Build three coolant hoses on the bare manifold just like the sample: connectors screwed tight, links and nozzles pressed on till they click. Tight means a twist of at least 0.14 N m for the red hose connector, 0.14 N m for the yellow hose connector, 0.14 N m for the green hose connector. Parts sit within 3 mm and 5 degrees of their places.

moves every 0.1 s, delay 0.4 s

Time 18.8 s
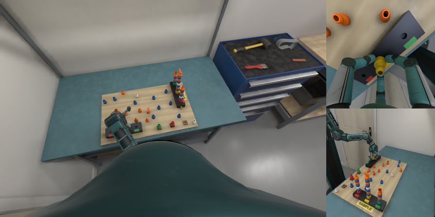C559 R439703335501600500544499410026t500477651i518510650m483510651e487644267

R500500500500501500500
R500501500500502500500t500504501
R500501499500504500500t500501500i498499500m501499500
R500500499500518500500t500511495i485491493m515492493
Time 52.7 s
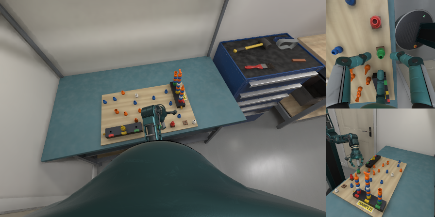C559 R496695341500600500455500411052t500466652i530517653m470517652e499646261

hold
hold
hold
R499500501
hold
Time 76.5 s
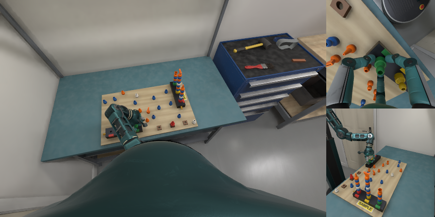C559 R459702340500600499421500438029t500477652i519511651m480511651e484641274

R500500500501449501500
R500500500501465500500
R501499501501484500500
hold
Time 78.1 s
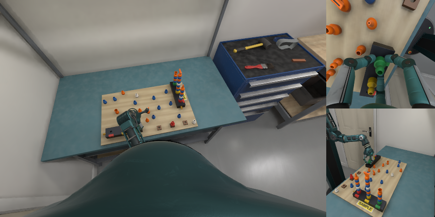C559 R459702339500600499481499402024t500478653i516509653m482510652e490645266

R499499501500555499500i473484480m530482479
R500499501499555500500i473484480m530482479
R500499501499553501500
R501498501499536500500i473484480m530481479
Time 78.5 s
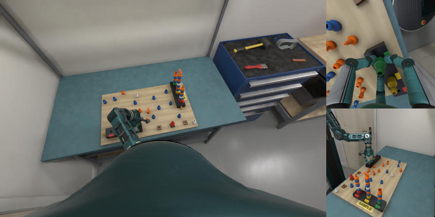C559 R459703339500600500417500444021t500480652i515509651m483510651e482640275

Ri473484480m530481479
Ri473484480m530481479
Rm529481478
Rt500522488i478486485m524484484
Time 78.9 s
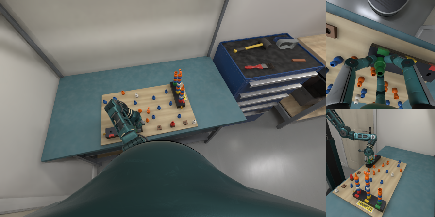C559 R459703339500600500400500509021t500481652i515509651m483510652e477634286

Rt500509496i491494495m510493495
R501499500500499501500t500499500i501500500m500500501
R501499500500498501500t500499500m499500500
R501499500500495501500t500498500i501501500m499501500
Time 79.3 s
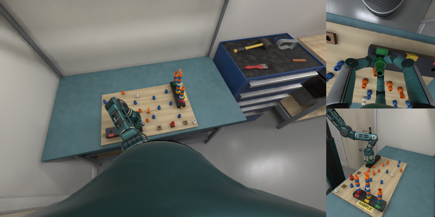C559 R459703339501600500401501511022t500480652i516509651m483510652e477633287

R500500500500476501500i501501499m499501499
R500500500500454501500t500497499i502501499m498501499
R500500499500441500500
R500500499501438500500t500499500m499500500
R500500500501437500500t500499500
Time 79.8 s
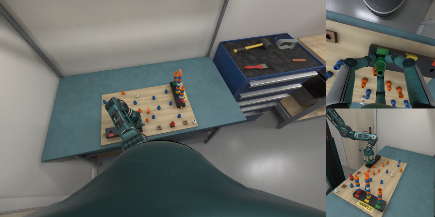C559 R459702339500600500400500498027t500478653i518511652m481511652e477635284

R500500500500438501500i502501501m499500501
R500500500500439501500
R500500500501442501500
R500500501502459501500
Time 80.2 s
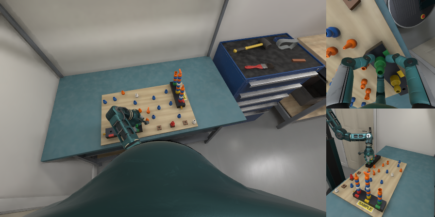C559 R459702339500600499436499423031t500476652i519511651m479512652e485642272

R500500501502481501500
hold
hold
R500500500
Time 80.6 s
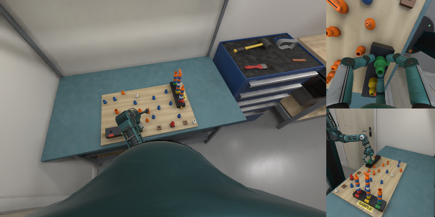C559 R459702339501600500507499400033t500475652i521512652m479512653e492645264

hold
Rt500503501i498499501m504498500
R500500500499501500500t500508501i497498501m505497500
Rt500504500i496498500
R500500500500502500500t500503500i495497500m505497500
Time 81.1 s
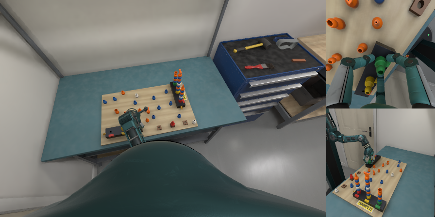C559 R459702340500600500511500401033t500475652i521512652m479512653e493645264

R500501499500508500500t500504498i497498498m504498498
R500501499500528500500t500514494i485491492m516491491
R500501499499546500500t500524488i474485483m526485482
R500500500500557499500t500528484i470483478m531482477
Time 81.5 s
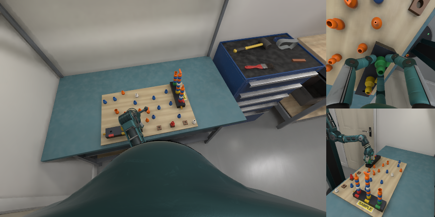C559 R459702340500600500510500400025t500479653i518511653m482510653e492645264

R500500500500561499500
R500499500500563499500
R500499500500563500500i471483479
R500499500500563500500
